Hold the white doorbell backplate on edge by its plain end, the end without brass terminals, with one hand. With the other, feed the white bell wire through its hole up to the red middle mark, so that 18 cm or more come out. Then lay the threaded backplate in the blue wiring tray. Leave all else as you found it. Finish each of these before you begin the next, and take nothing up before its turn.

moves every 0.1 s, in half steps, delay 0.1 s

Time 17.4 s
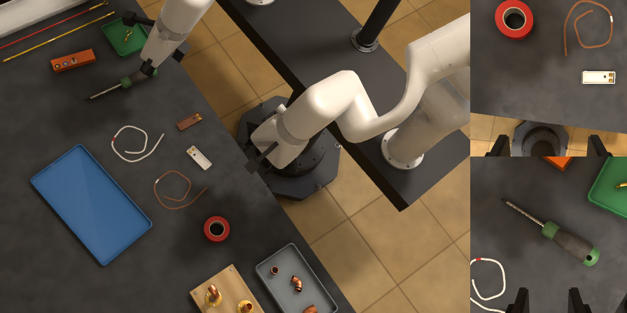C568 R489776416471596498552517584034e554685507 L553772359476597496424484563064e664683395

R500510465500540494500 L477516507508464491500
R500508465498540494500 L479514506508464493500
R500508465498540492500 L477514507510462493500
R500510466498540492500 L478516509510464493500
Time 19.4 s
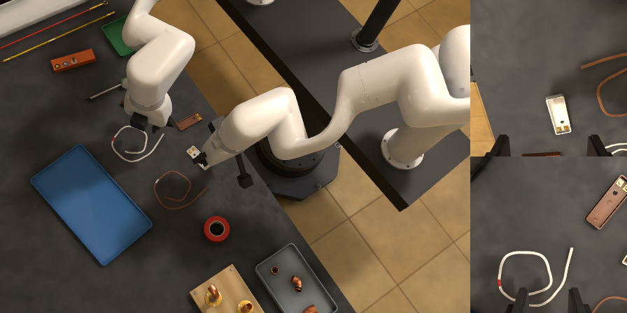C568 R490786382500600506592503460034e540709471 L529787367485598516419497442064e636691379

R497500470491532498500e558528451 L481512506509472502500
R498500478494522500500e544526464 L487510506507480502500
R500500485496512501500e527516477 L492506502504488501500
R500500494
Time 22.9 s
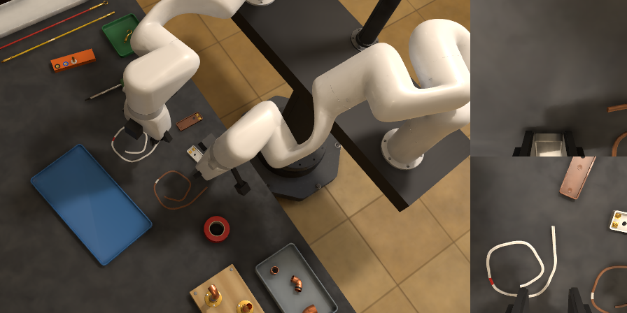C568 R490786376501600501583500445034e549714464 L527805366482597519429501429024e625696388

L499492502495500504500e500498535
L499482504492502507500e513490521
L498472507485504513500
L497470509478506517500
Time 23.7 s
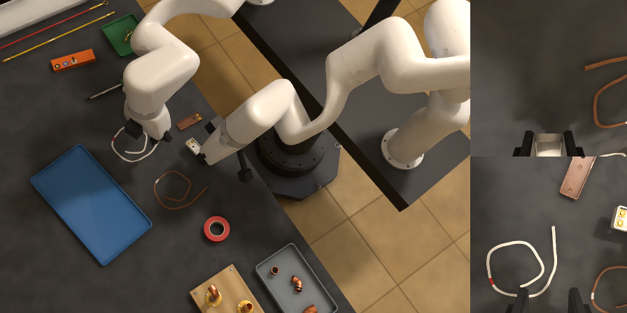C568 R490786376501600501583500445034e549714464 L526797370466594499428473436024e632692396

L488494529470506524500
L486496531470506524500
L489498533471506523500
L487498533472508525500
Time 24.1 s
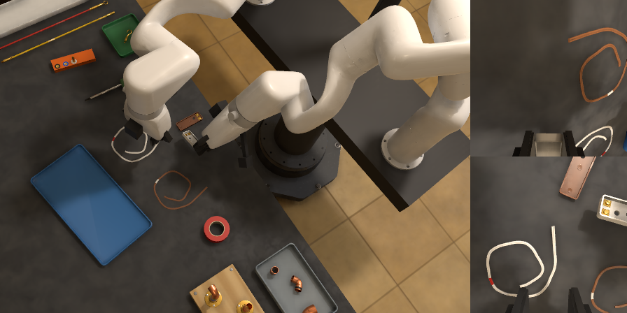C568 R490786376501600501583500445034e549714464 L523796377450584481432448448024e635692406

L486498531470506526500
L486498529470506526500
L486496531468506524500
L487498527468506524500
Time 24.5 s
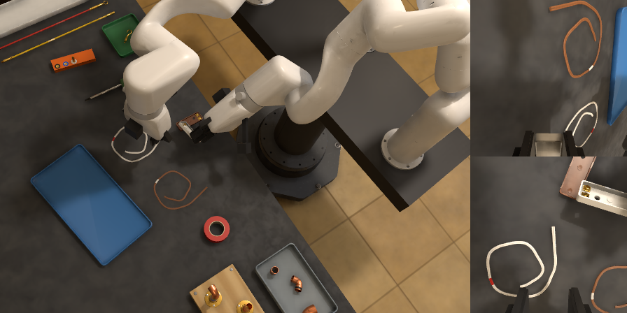C568 R490786376501600501583500445034e549714464 L521795383436570468440428464024e633699425

L487500527470506526500
L488502524470506526500
L489504520470506526500
L491506519470506524500
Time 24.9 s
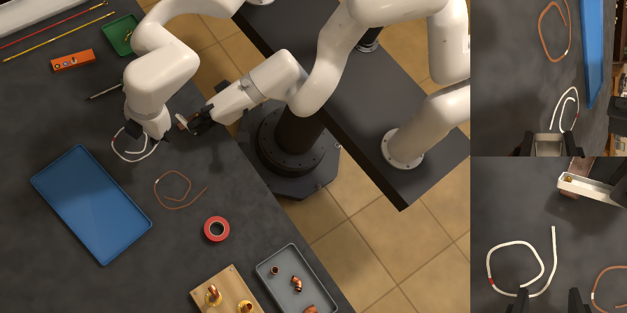C568 R490786376501600501583500445034e549714464 L518795388424551459452414482024e633715444

L492506515470506524500
L494504514471506523500
L495504510477504520500
L498502507485502513500
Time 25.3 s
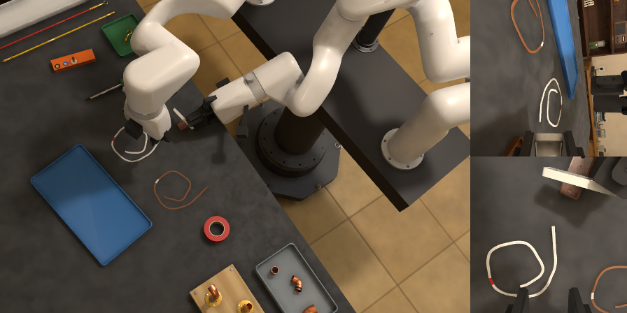C568 R490786376501600501583500445034e549714464 L517796391417534455463407499024e635731454

L499502502492500507500
L500502500497500503500
L499502498
Le503508503
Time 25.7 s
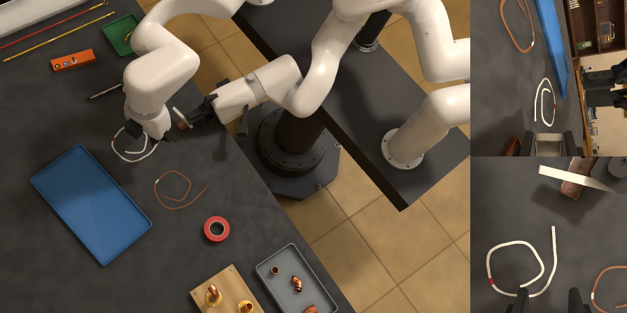C568 R490786376501600501583500445034e550714464 L517796392415527454467406504024e637741458

hold
hold
hold
R500508500500502500479
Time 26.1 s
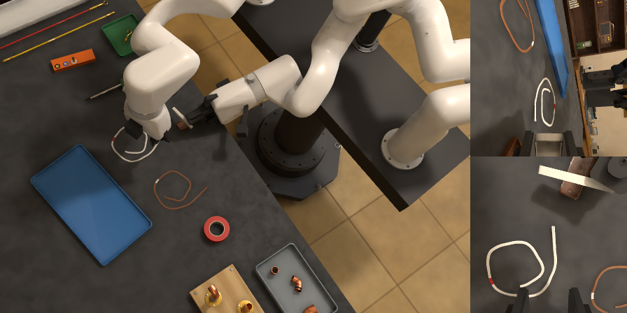C568 R490786376501600501583500445034e550714464 L517796392415527454467406504024e637742459

R501518498
R505538496502502499500
R507550494500502500500e510518484
R508560493500504500500
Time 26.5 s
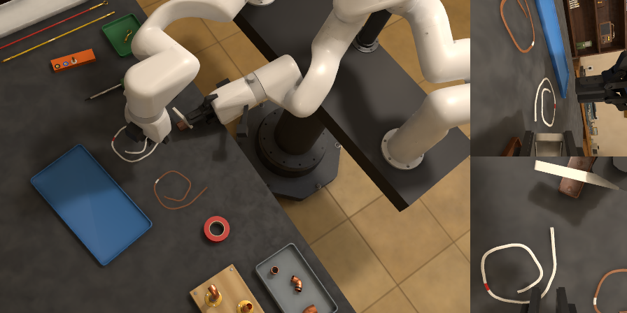C568 R491792376501600502583500444013e550716462 L517796392415527454467406504024e637742459

R505558494
R503550495
R503542497500502500500
R501528498
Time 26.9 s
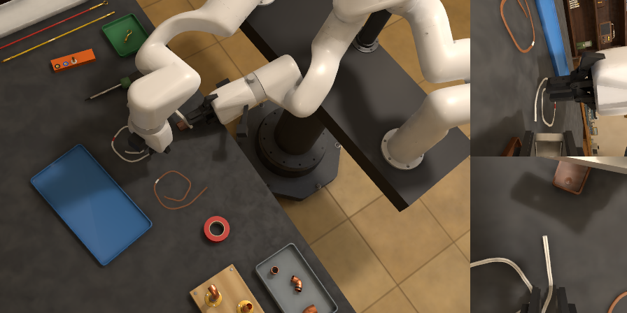C568 R491802375501600502582500442013e551719460 L517796392415527454467406504024e637742459

R500520500
R500512500
R500508500
hold
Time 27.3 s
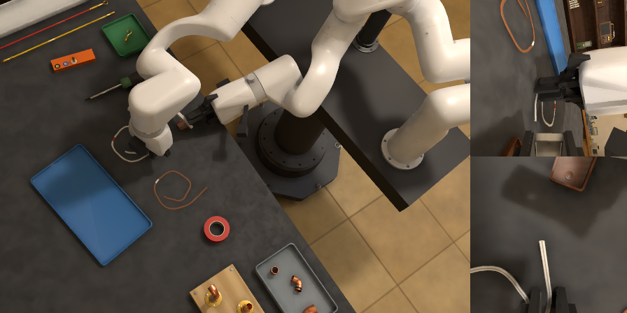C568 R492806375501600501581500442013e551720459 L517796392415527454467406504024e637742459

hold
R500498500500500500487
hold
hold
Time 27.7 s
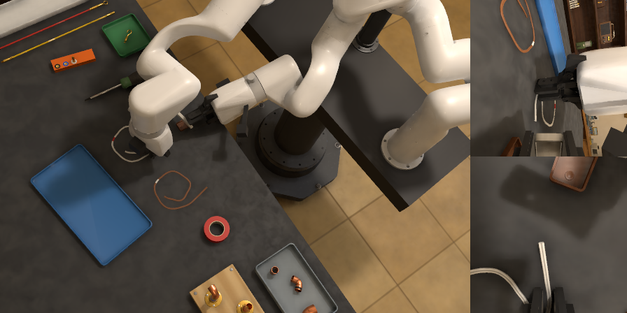C568 R492806375501600502581500442003e551720459 L517796392415527454467406504024e637742459

hold
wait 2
R500496500
R499490502500502500500
R495482504500506500500e513502496
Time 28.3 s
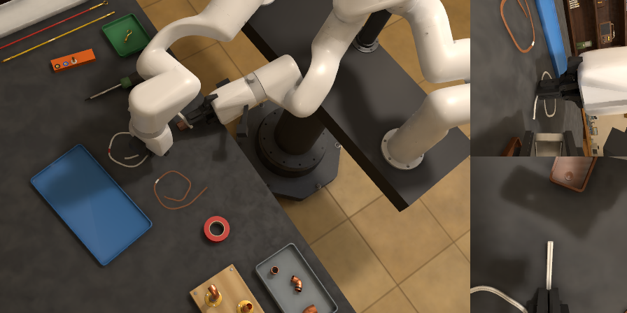C568 R492805375501600502581500442001e551720459 L517796392415527454467406504024e637742459

R492476507500512500500e524508491
R492476509500518500500e535518483
R488476510500522500500e537528478
R490480507500520500500e532530480
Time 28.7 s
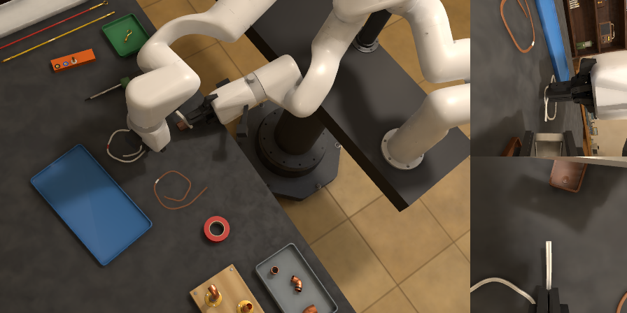C568 R490801376501600501575500434001e555721458 L517796392415527454467406504024e637742459

R493488504500514500500e521526485
R497494503e510516491
R498498501
hold
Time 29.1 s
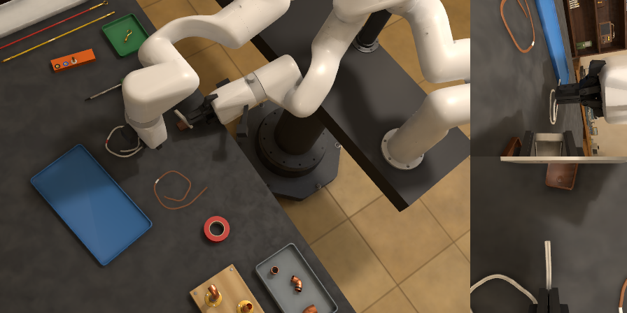C568 R489798377501600501570500428001e560726455 L517796392415527454467406504024e637742459

hold
hold
hold
R500500500500502500500 L496500495
L490500488
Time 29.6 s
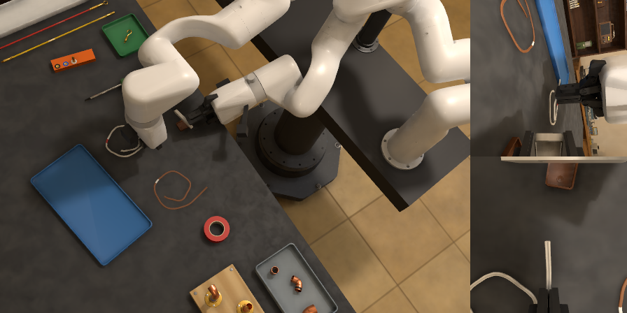C568 R489798377501600501570500428001e560726455 L517796392415527454467406504024e637742459

R500498500500502500500e505506496 L483500478
R501496502500502500500e507510496 L477500471
R500498500500502500500e507510494 L473500466
R498498501500504500500e505508496 L474500468
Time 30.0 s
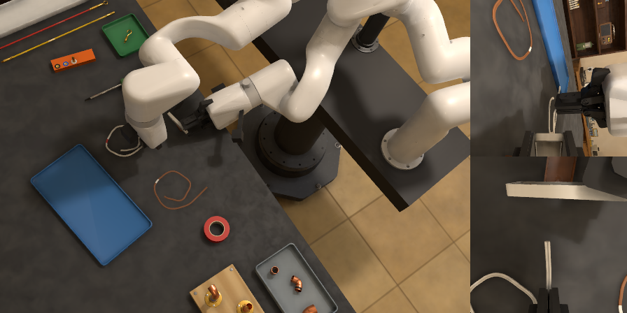C568 R489798377501600501568500427001e561727454 L513796387415527454467406504024e633742457

R498498501e503508497 L478500475
Re503508497 L485500484
L493500492
hold
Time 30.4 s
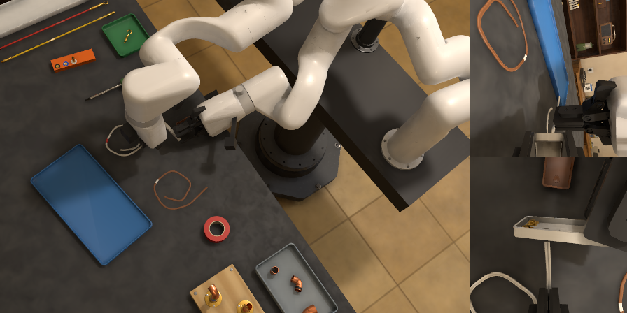C568 R489798377501600501567500426001e562729453 L510796383415527454467406504024e627742453

R500498500
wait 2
R501500502
R501500504
R504500505
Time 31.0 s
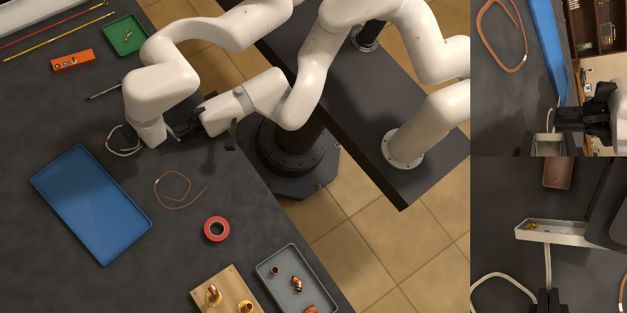C568 R489797377501600501567500426001e562729453 L510796382415527454467406504024e626742453

R504500505
R506500507
R509498510
R517496514
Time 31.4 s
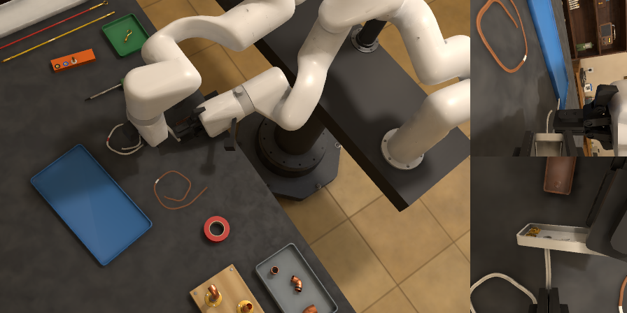C568 R489797378501600501567500426001e563728454 L510796382415527454467406504024e626742453

R520496517
R521498523
R523496522
R522498518e520476513
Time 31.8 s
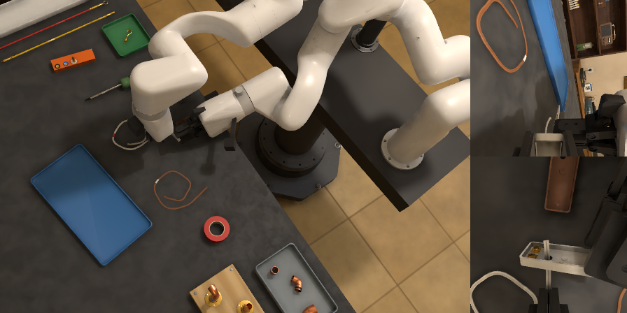C568 R493797382501600501567500426001e569725455 L510796382415527454467406504024e626742453

R514498512e510478512
R505500509502502499500e502486508
hold
hold
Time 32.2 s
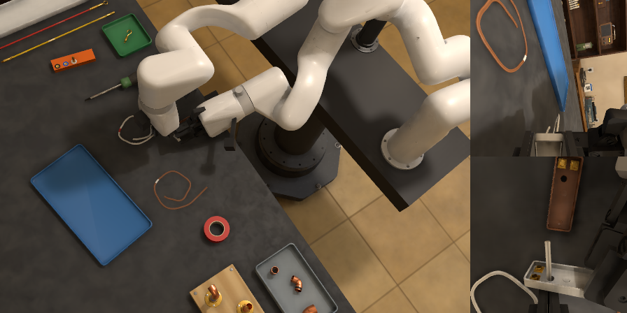C568 R496796385501600501567500426001e571721457 L510796382415527454467406504024e626742453

hold
hold
hold
R500500500500500500523
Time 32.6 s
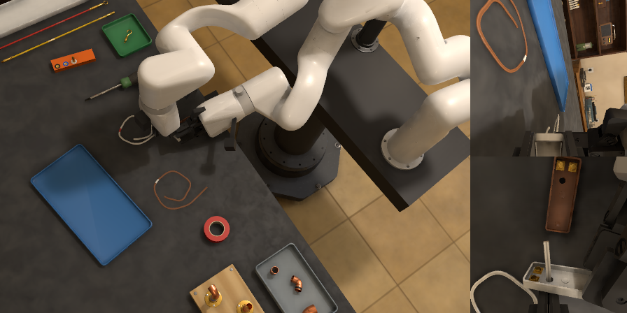C568 R496796385501600501567500426001e571721457 L510796382415527454467406504024e626742453

hold
hold
hold
hold
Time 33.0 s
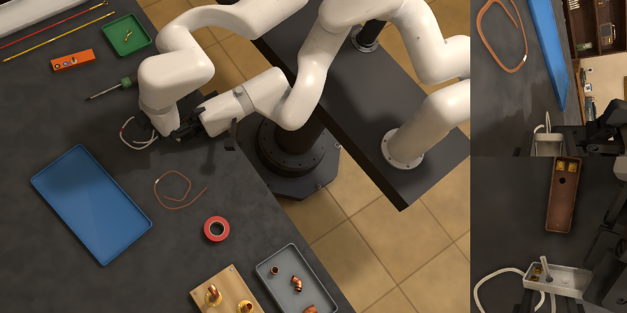C568 R496796385501600501567500426024e571721457 L510796382415527454467406504024e626742453

hold
hold
hold
hold
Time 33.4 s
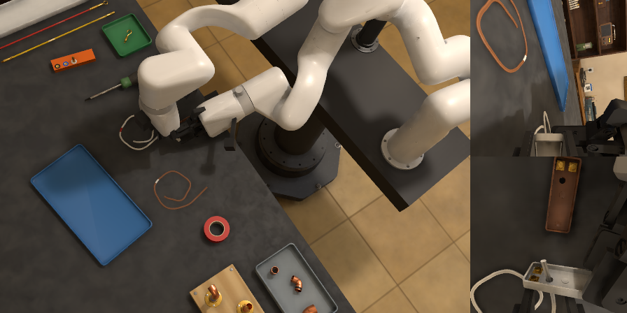C568 R496796385501600501567500426024e571721457 L510796382415527454467406504024e626742453

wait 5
R498496499497500497500
R494490500493500492500
R488482502486502481500
R489478503482502474500
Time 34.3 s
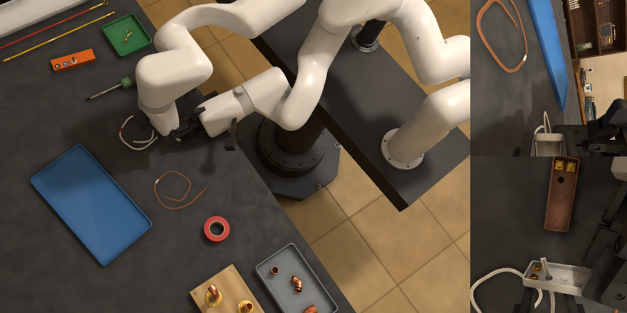C568 R495795385505600498567495426024e568719458 L510796382415527454467406504024e626742453

R491480511478504469500
R499482517478502469500
R507488525478502467500
R514492527478502467500
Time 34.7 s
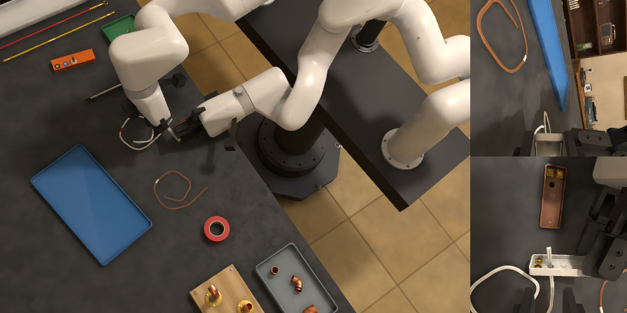C568 R494791387525596484562472427024e561713462 L510796382415527454467406504024e626741453

R516494533478504467500
R517494530476504468500
R516498526476504468500
R515506521478502467500
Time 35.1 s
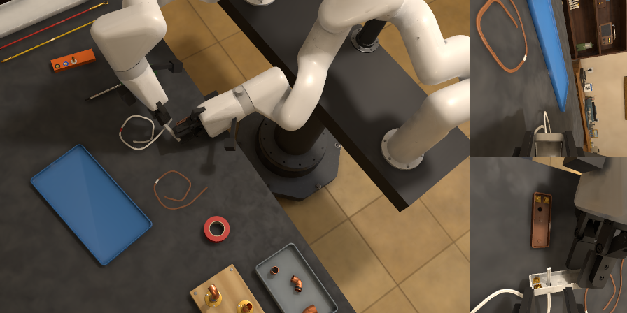C568 R497790392542586471553451431024e557709466 L510796382415527454467406504024e626741452

R516516510478502469500e466508500
R515522500481502472500
R516526491486502481500
R516524489492502488500
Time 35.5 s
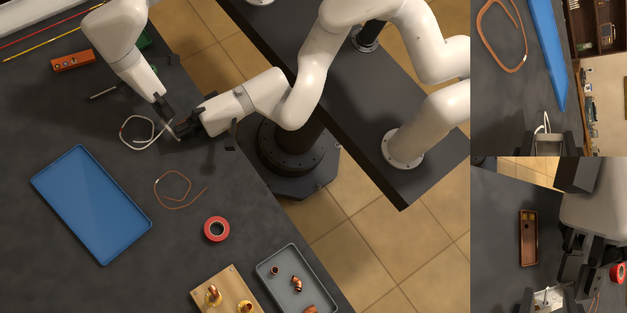C568 R500792394558570459539431439024e551709467 L510796382415527454467406504024e626741453

R512516492
R508512493499500498500
R503506497
hold
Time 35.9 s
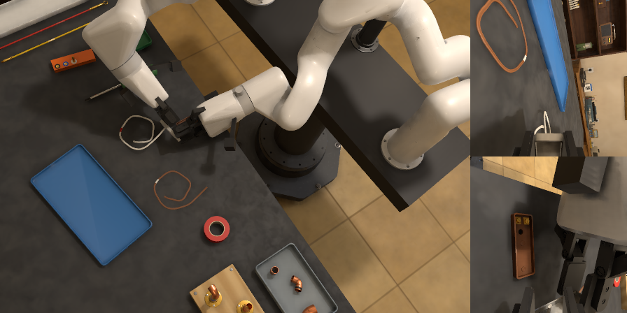C568 R502796393562565456535427441024e549711466 L510796382415527454467406504024e626741453

hold
R500500500500500500476
hold
hold
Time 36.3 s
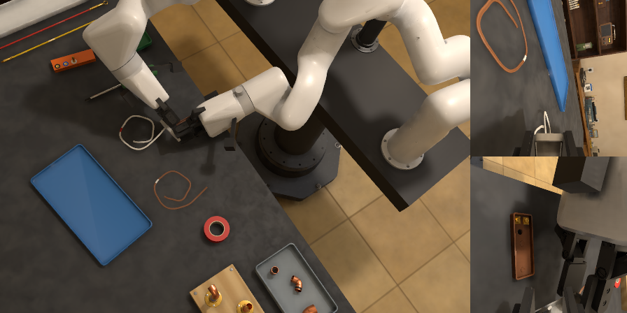C568 R503796393562565456535427441015e549711466 L510796382415527454467406504024e626742453

hold
hold
hold
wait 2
R503498503 L497498497
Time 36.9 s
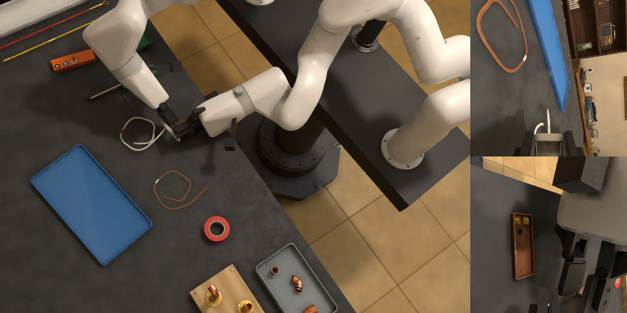C568 R503796393562565456535427441001e549711466 L510796382415527454467406504024e626742453

R507498508 L496496495
R513496515 L493492490
R517496522 L492490486
R518492526 L490488480
